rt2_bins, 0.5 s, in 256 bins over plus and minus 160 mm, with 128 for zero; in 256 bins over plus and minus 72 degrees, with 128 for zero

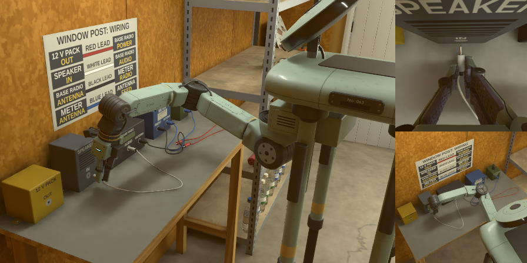R 662 339 902, 27 4 -96, 14 -99 0, 11. Base. Camera -191 1105 1531, 50 -77 -39, -83 -55 3

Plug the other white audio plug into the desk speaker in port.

0 134 129 129 126 146 126 255 128 128 128
